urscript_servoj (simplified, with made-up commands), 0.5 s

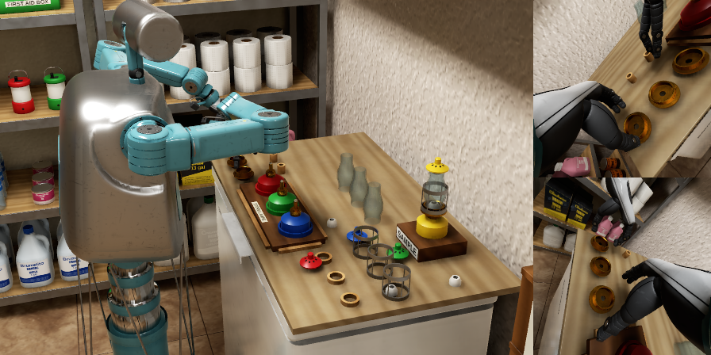R joints 94 -9 -97 93 55 -61 58, 379 203 93, -1 0 -100, 59 80 -1, 96, tips 15 -12 123, 21 106 124, 4 106 125. L joints 90 102 -100 131 65 -41 25, 379 395 76, 0 0 -100, -97 23 0, 60, tips 15 -9 124, 22 -84 125, 4 -84 126. Torso joints 295. Base. Camera -38 -1675 957, 22 87 -44, 97 -26 -2
right: servoj([1.6419, -0.1560, -1.6930, 1.6235, 0.9667, -1.0721, 1.0193])
right: rq_move(0)
right: set_thumb([0.015, -0.012, 0.123])
right: set_index([0.021, 0.106, 0.124])
right: set_middle([0.004, 0.106, 0.125])
left: servoj([1.5692, 1.7819, -1.7387, 2.2797, 1.1275, -0.7166, 0.4338])
left: rq_move(95)
left: set_thumb([0.015, -0.009, 0.124])
left: set_index([0.022, -0.084, 0.125])
left: set_middle([0.004, -0.084, 0.126])
set_torso([0.295])
set_base([0.000, 0.000, 0.0000])

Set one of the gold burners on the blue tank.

right: servoj([1.5223, -0.1942, -1.6470, 1.5453, 0.8946, -1.0872, 0.9170])
right: rq_move(54)
right: set_thumb([0.015, 0.003, 0.124])
right: set_index([0.021, 0.089, 0.125])
right: set_middle([0.004, 0.091, 0.125])
left: servoj([1.5686, 1.7824, -1.7388, 2.2785, 1.1296, -0.7149, 0.4316])
left: set_index([0.022, -0.084, 0.126])
set_base([0.000, 0.000, -0.0001])
